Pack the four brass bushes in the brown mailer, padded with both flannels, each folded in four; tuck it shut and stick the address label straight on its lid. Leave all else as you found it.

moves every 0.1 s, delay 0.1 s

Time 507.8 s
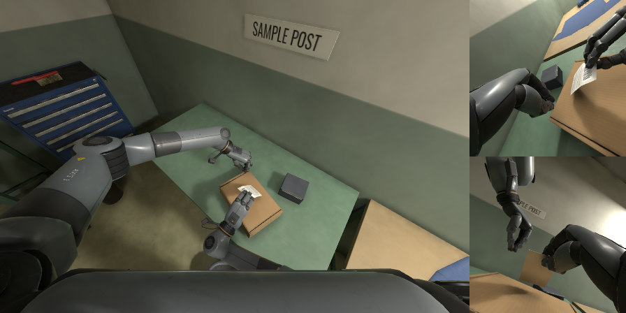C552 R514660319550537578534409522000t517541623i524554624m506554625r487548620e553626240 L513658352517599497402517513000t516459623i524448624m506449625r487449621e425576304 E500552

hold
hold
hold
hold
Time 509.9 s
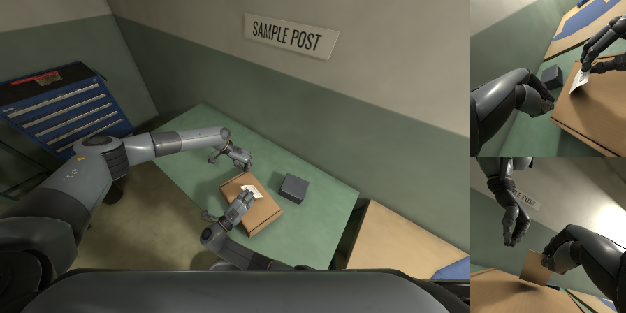C552 R517662321557542571543412518000t517541623i524554624m506554625r487549621e547625243 L513658352517599497402517513000t516459623i524448624m506449625r487449621e425576304 E500552

R501502501500503502500e498499505
hold
hold
hold
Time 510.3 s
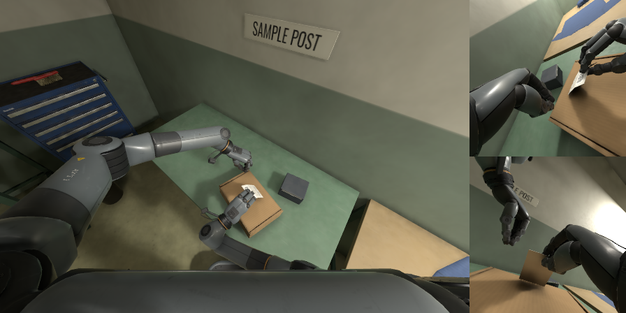C552 R518663322558543569546413516000t517541623i524554624m506554625r487549621e546625246 L513658352517598497402517513000t516459623i524448624m506449625r487449621e425576304 E500552

hold
R501499500 L500501500
Re504505499 L500504500e500504500
R500499500e506511499 L500509500e500509500
Re508516498 L500513500e500513500
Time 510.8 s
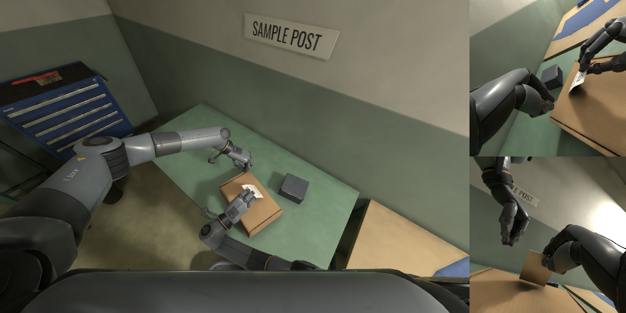C552 R518662322558543569546413516000t517541623i524554624m506554625r487549621e547625246 L513658352517598497402517513000t516459623i524448624m506449625r487449621e425576304 E500552

Re509518499 L500515500e500516500
Re509518499 L500517500e500517500
Re508517499 L500516500e500516500
R500500499e507515500 L500514500e500514500
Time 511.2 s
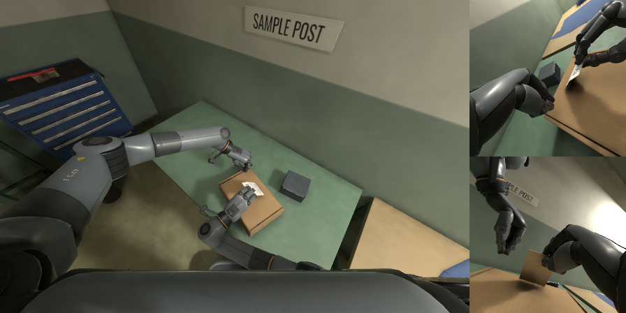C552 R518655322558544568546413516000t517541623i524554624m506554625r487549621e550625245 L513658352517599497402517513000t516459623i524448624m506449625r487449621e425576304 E500552

Re505512500 L500510500e500511500
R500500500 L500506500e500506500
Le500502500
hold
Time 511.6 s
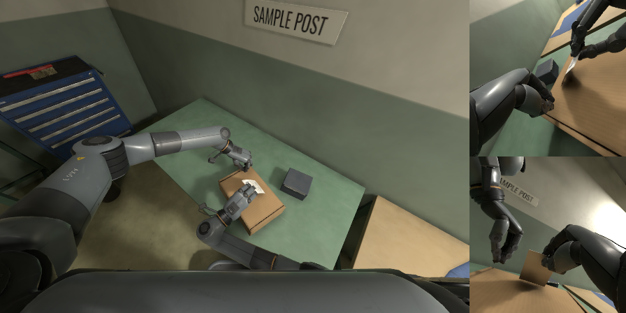C552 R517650322558544569546413516000t517541623i524554624m506554625r487549621e553626245 L513658352517598497402517513000t516459623i524448624m506449625r487449621e425576304 E500552

hold
R500503500500500501500
R500505499499500501500e497500494
R498507498498500502500e494500493
R495509497 L500500499
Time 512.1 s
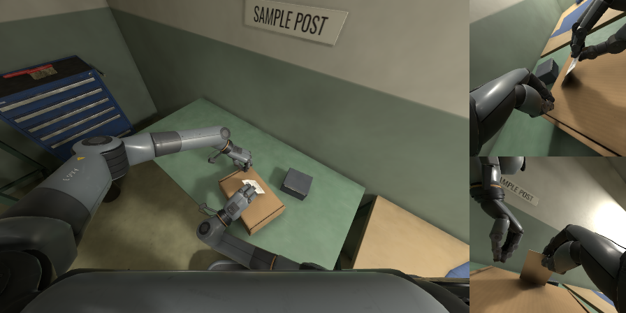C552 R518651322558544568547413517000t517541623i524554624m506554625r487549621e552626244 L513658352517599497402517513000t516459623i524448624m506449625r487449621e425576304 E500552

R494510496499500502500
R495510496499500502500e496499502
R496510497499500502500e497499504
R496509498499500502500e497499504
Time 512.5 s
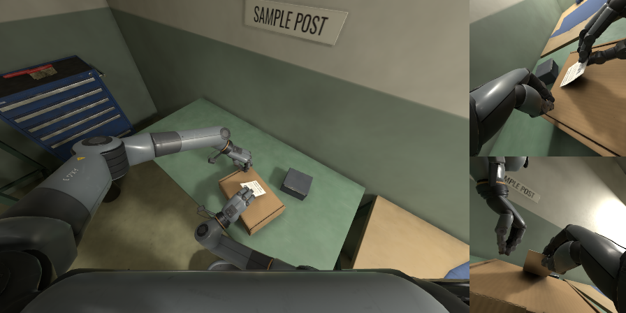C552 R516655320557547567549415518000t517541623i524554624m506554625r487549621e549625244 L513658352517598497402517513000t516459623i524448624m506449625r487449621e425576304 E500552

R496509498498500502500e497499503
R497508498498500502500e498499503
R498508498499500502500e498499502
R498507499
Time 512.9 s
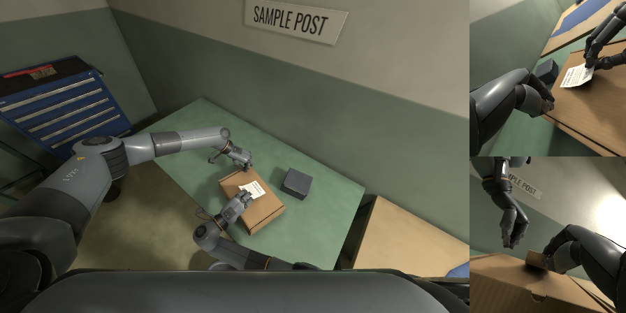C552 R514659319555550566552417520000t517541623i524554624m506554625r487549621e548625245 L513658352517599497402517513000t516459623i524448624m506449625r487449621e425576304 E500552

R499504499499500501500
hold
hold
hold
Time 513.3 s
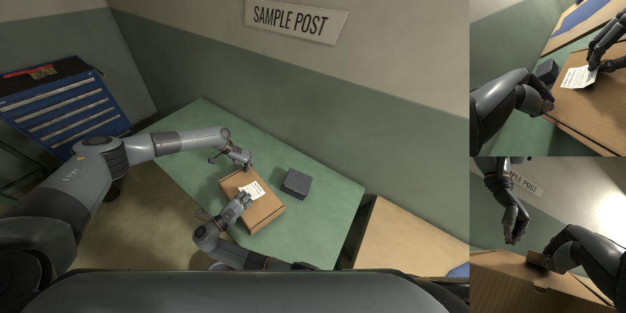C552 R513661319555552566553418521000t517541623i524554624m506554625r487549621e547625245 L513658352517598497402517513000t516459623i524448624m506449625r487449621e425576304 E500552

L507500492500500502500
L514501483501500504500
L519502476501500505500
R500499500 L522502473501500505500
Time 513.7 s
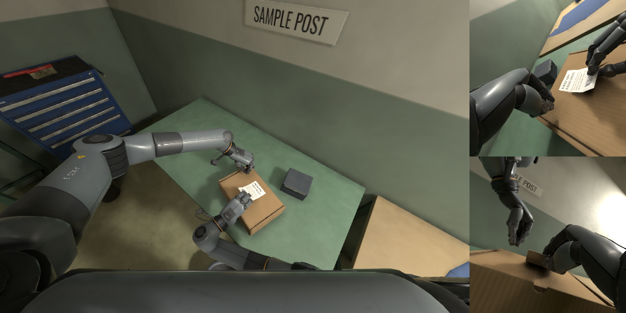C552 R514661319555552566553418521000t517541623i524554624m506554625r487549621e547625245 L516658348514599497402514513000t516459623i524448624m506449625r487449621e426574305 E500552

L523502472502500505500
L522504472502500505500e517481510
L518508476501500504500
L512511483
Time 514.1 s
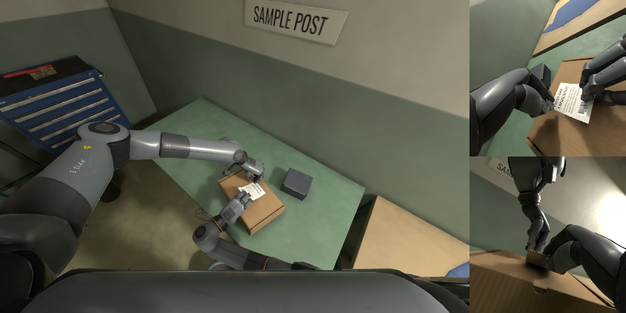C552 R513661319555552566553418521000t517541623i524554624m506554625r487549621e547625245 L525660337506600499401506514000t516459623i524448624m506449625r487449621e431567309 E500552

L506508491
hold
hold
hold
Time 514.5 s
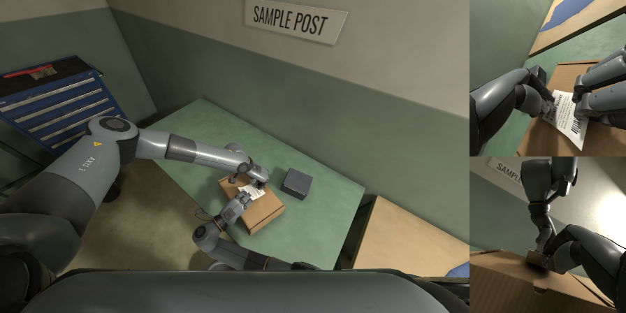C552 R513661319555552566553418521000t517541623i524554624m506554625r487549621e547625245 L529663332505600500401505514000t516459623i524448624m506449625r487449621e434567309 E500552

hold
L500501500
L500502500
L500502499
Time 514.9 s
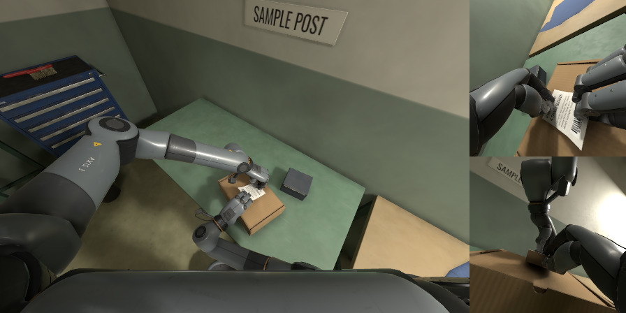C552 R513661319555552566553418521000t517541623i524554624m506554625r487549621e547625245 L529663332505600500401505514000t516459623i524448624m506449625r487449621e434567309 E500552

L500502499
L500502500
L500502500
L500502500
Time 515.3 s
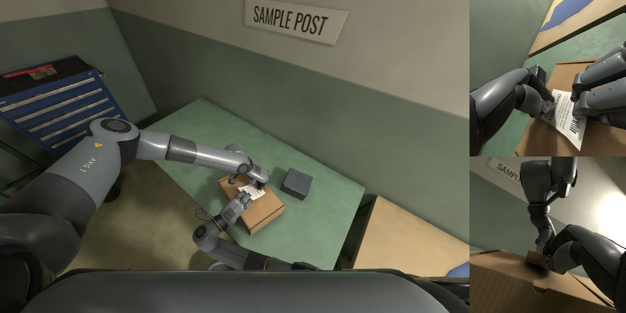C552 R513661319555552566553418521000t517541623i524554624m506554625r487549621e547625245 L529664332505600500401505514000t516459623i524448624m506449625r487449621e434568309 E500552

L500502500
L500502500
L500502500
L500503500t501495499i500503499
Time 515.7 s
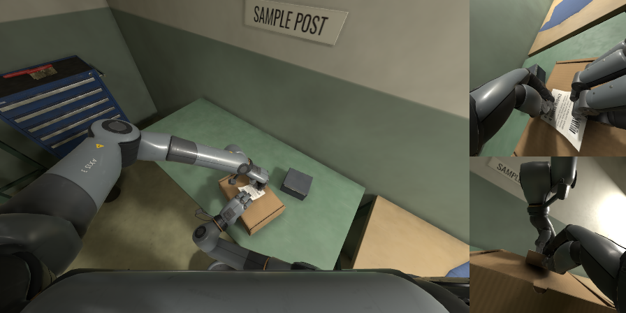C552 R513661319555552566553418521000t517541623i524554624m506554625r487549621e547625245 L529665332505600500401505514000t516459623i524448624m506449625r487449621e435568309 E500552

Lt501492497i500505498m500502499
L500504500t501490497i499506498
L500500500
hold
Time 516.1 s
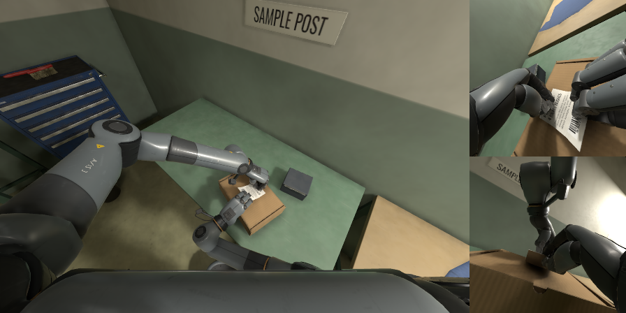C552 R514661319555552566553418521000t517541623i524554624m506554625r487549621e547625245 L529665332505600500401505514000t517458623i524448624m506450624r487449621e435568309 E500552

hold
Lt501492497
Li500505498
Lt501493497
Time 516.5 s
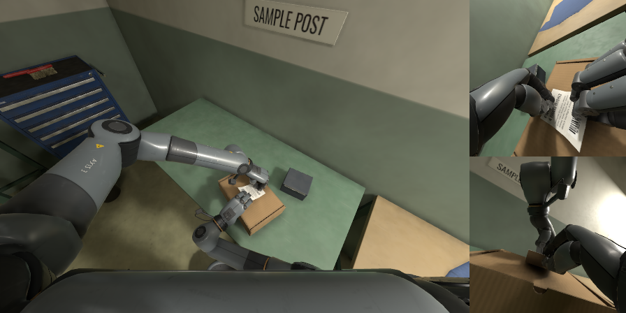C552 R513661319555552566553418521000t517541623i524554624m506554625r487549621e547625245 L529665332505600500401505514000t516458623i524448625m506449624r487449621e434568309 E500552

Lt500500499i500501499m500501499
L500501500
L500502500i500501500
Rm500495498 L500503500t501497499i500502500m500501500
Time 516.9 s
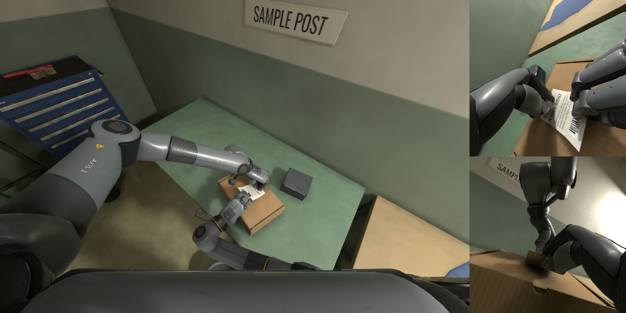C552 R513661319555552566553418521000t517541623i524554624m506554625r487549621e547625245 L529665332505600500401505514000t516459623i524448624m506450624r487449621e434568309 E500552

Lt501493498i500504499m500502500
Lt501491497i500505498m500502499
L499502500
L499502500
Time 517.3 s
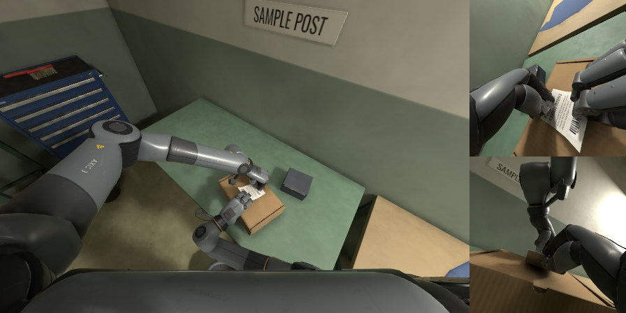C552 R513661319555552566553418521000t517541623i524553624m506553625r487549621e547625245 L529665332505600500401505514000t516458622i524448625m506450624r487449621e435569309 E500552

Lt502491498i500506498
hold
hold
hold
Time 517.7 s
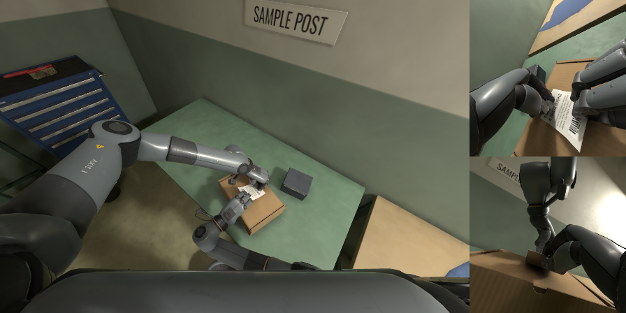C552 R513661319555552566553418521000t517541623i524553624m506553625r487549621e547625245 L529665332505600500401505514000t516457623i524448625m506449624r487449621e434569309 E500552

hold
Rt501503499i500498499m500498498
R500499501t500501500i500499500m500499500
R500498501t500499500i500501500m500501500r500501500
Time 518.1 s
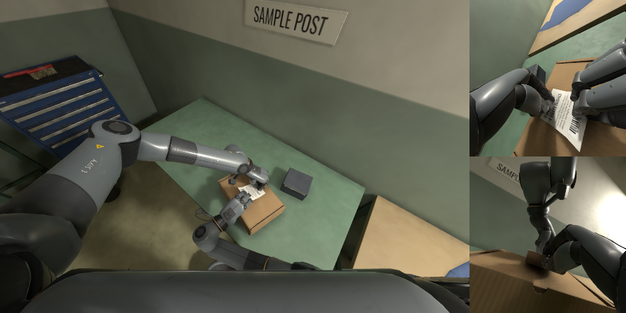C552 R513661319555552566553418521000t517541623i524554624m506553624r487549621e547625245 L529665332505600500401505514000t516457623i524448625m506449624r487449621e434568309 E500552

R500498500t500498500i500502500m500502500r500502500
R500499500t500497500i500503500m500503500r500503500
R500499499t500497500i500503500m500503500r500504500
R497499491t500493500i501506500m500507500r499508500
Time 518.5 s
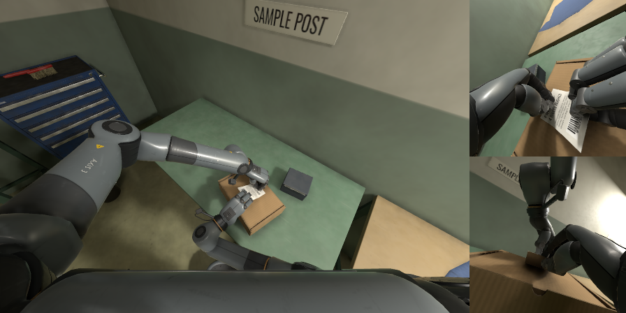C552 R513661319555552566553418521002t517538623i524556624m506556625r487551620e547625245 L529665332505600500401505514000t516457623i524448625m506449624r487449621e434568309 E500552

R493499483t500493500i500505501r499508500e495501484 L500502500
R493498479499499500500t501494500r499509500e498501480
R497497478498497499500t501496500i500502501e506501481
R502496479497493497500e516502478 L499502499
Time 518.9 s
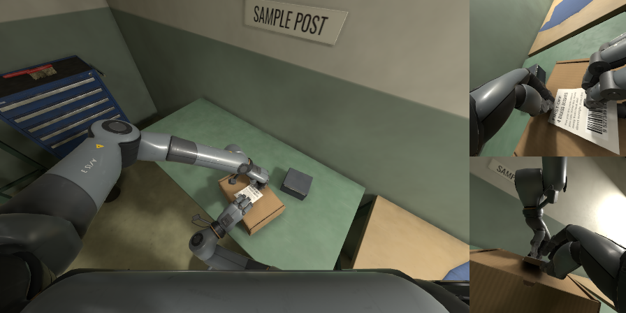C552 R511660312554552566552418522015t517530623i525561625m506562625r486560620e547625240 L529665332505600500401505514000t516457623i524448625m506449624r487449621e435568309 E500552

R506496481496491496500e523502474 L500501500
R509495481495489495500e528501472
R510493480494488495500t500497500i500504500m500504500r500504501e532498471 L500502500
R512493479493487495500t500490500i501510500m500509500r499509501e536495474
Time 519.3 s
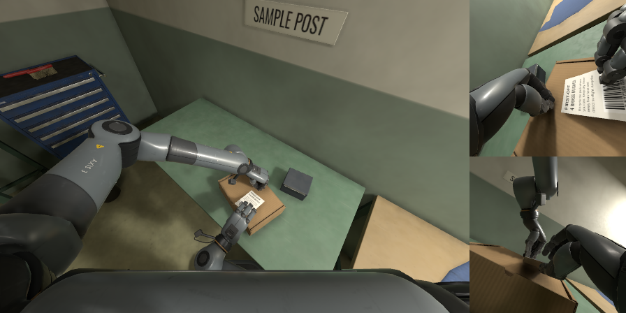C552 R514658303547554570543417536017t517528623i525562625m506562625r486563620e556626229 L529665332505600500401505514000t516457623i524448625m506449624r487449621e434568309 E500552

R515493479494487495500t500485499i501512500m500512500r499511500e538492474
R523491481495489497500t500486499r499509500e541488471
R532490482495491499500t500490499e546483475
R537489484496492500500i500502500e550479482
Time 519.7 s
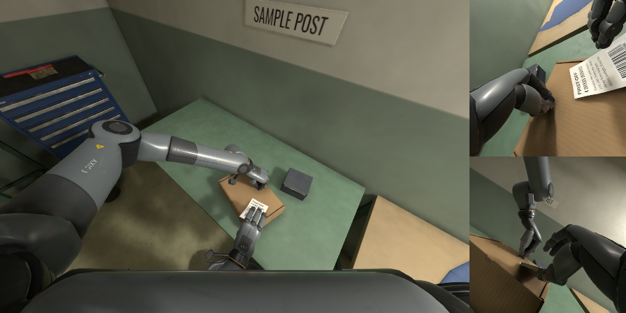C552 R522654295537559572531419550044t517514623i526574625m506574625r485574621e573622217 L529665332505600500401505514000t516457623i524448625m506449624r487449621e435569309 E500552

R538489485496492500500t499499500
R537489487496493500500t499502501
R536489487496493501500t500504501
R534490488496494501500t500504501
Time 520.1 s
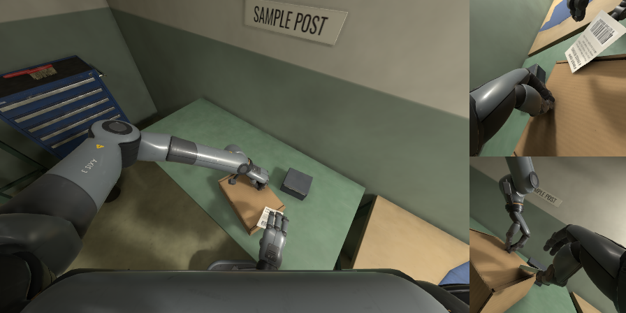C552 R538649288528564571525423559046t516512623i526575625m506575625r485575621e595611210 L529665332505600500401505514000t516457623i524448625m506449624r487449621e434568309 E500552

R532491489497494500500t500504500
R530492489497494500500t500504500
R528492490497495500500t500504500
R526493491497496500500
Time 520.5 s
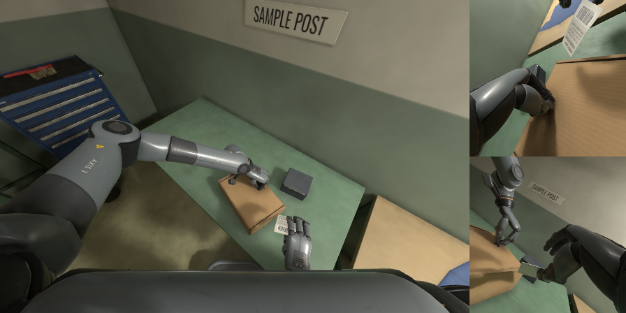C552 R551645283520569570520427566042t517517623i526575625m506575625r485575621e612595209 L529665332505600500401505514000t516457623i524448625m506449624r487449621e434569309 E500552

R524493492497496500500t500502500
R522493492498496501500
R520494493498496501500
R512497496
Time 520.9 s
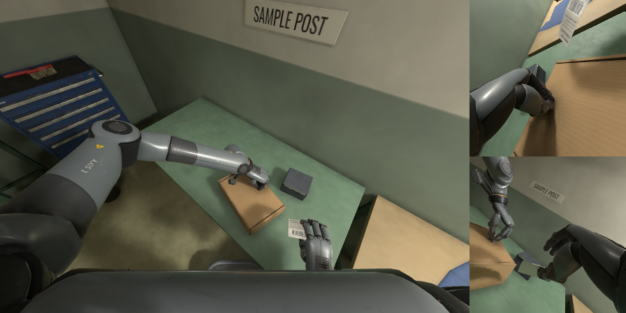C552 R562642279515572568516430570039t517519623i526575625m506575625r485575621e622579212 L529665332505600500401505514000t516457623i524448625m506449624r487449621e434569309 E500552

R504500499
hold
hold
hold
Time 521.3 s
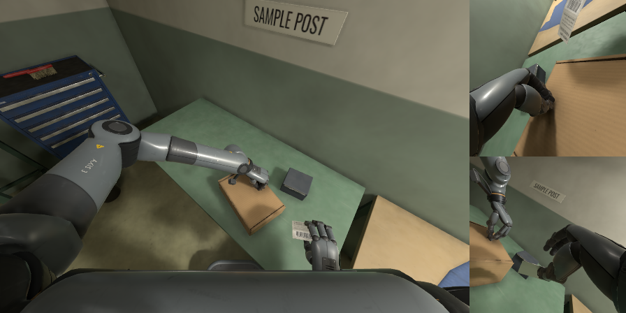C552 R564642279514572568515431570039t517519623i526575625m506575625r485575621e625575213 L529665332505600500401505514000t516457623i524448625m506449624r487449621e434568309 E500552

Rt500499501
hold
hold
hold
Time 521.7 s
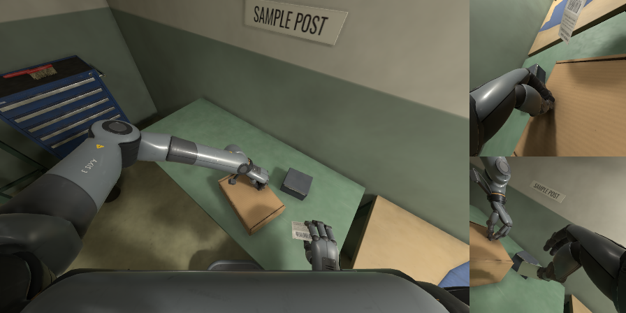C552 R564642279514572568515431570040t517518624i526575625m506575625r485575621e625575213 L529665332505600500401505514000t516457623i524448625m506449624r487449621e434568309 E500552

hold
Rt500500499
hold
hold
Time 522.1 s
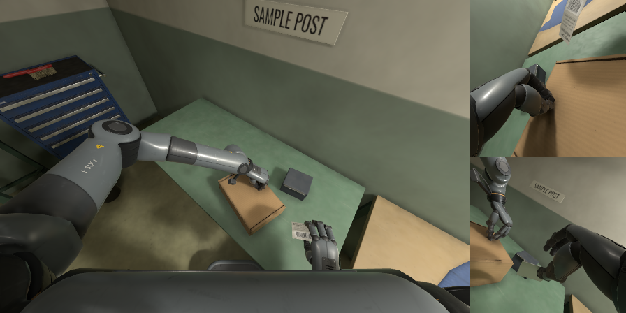C552 R564642279514572568515431570040t517518624i526575625m506575625r485575621e625575213 L529665332505600500401505514000t516457623i524448625m506449624r487449621e434568309 E500552

hold
hold
hold
Rt501500500
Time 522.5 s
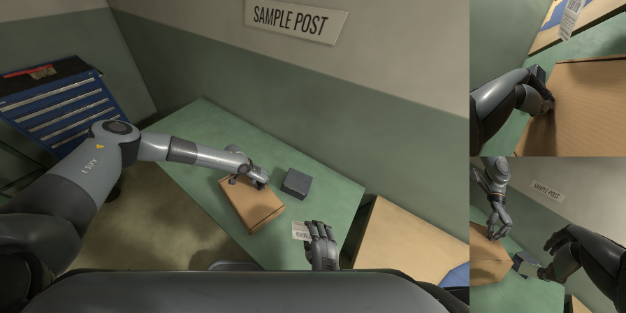C552 R564642279514572568515431570040t517518623i526575625m506575625r485575621e625575213 L529665332505600500401505514000t516457623i524448625m506449624r487449621e434568309 E500552

hold
R498499502501501500500t500502500i500499500r500495500 L500500500
R495498505502503500500t500506499i500496499m500498499r501494500 L500496500
R492498508502504500500t500510499i500494499m500497499 L500492500
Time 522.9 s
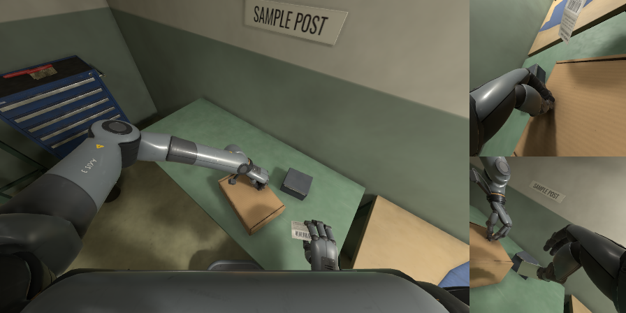C552 R563642279515571569516430569039t517519623i526575625m506575625r485573621e624575213 L529665332505600500401505514000t516457623i524448625m506449624r487449621e434568309 E500552

R491498508503504500500t501512498i499493499m500496499 L499490501m500503499
R490498508503505500500t500506499i500497500m500498500 L498491502
R490498509503505500500t500504499i500498500 L497493505
R489498510503505500500t500499500i500501500 L497494505499501498500
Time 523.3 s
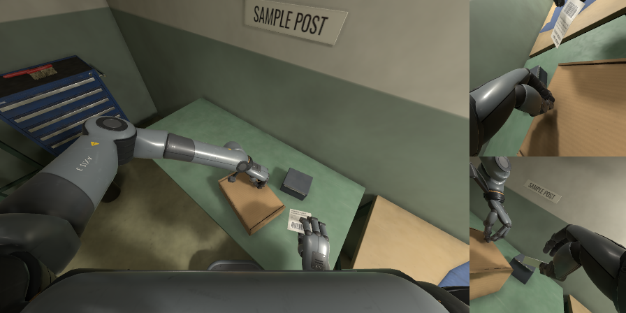C552 R559641283520568570521427565024t518530622i525568624m506571624r485569621e620583211 L528661333505600500401505514000t516457623i524448625m506449624r487449621e433566309 E500552

R489497511504505500500t500501500i500499500 L497496504498501497500
R488497511504506500500t500499500i500501500 L497498503498501497500t501496498i500504498m500502499
R487497511504506501500t500502500i500499500e482525502 L497498503497501496500t501499499i500502499m500501499
R486497512505507501500t500499500i500501500e481526504 L497498503497501496500
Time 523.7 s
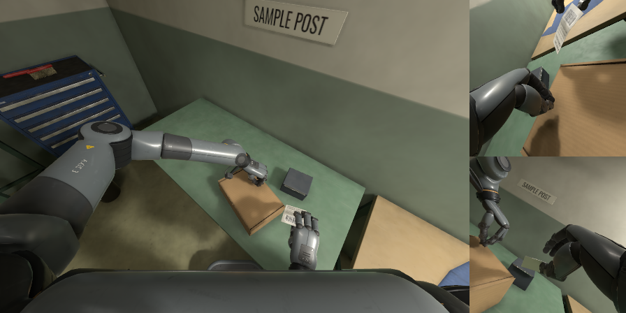C552 R554640288526564572526424559024t518530622i525568624m506571624r485569621e614593209 L527659334509600497402509515000t516458623i524448625m506449624r487449621e430568308 E500552

R486497513505507500500t500501500i500499500 L497498504497502496500
R486497513504507500500t500498500i500501500 L498498504497502496500
R485497514504507500500t500501500i500499500 L497498505497501496500t500498499
R484498514505508500500t500502500 L497498505497501496500
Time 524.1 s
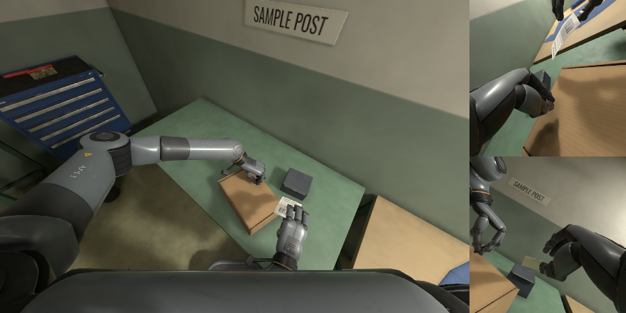C552 R548638293534560573533420550024t518529622i525568624m506571624r485569621e604605211 L526658336515599492403516517000t516459623i524448625m506450624r487449621e428574306 E500552

R484499514506508501500t500507499i500494499m500495500r500496500 L496498505497502495500
R483500515505507501500r500495500 L496497506497502495500
R483501516505507500500t500505499i500495499m500495499r500495500 L496497506497502496500
R482503516505507500500t500504499i500496499m500496499r500496500 L496498506497502496500
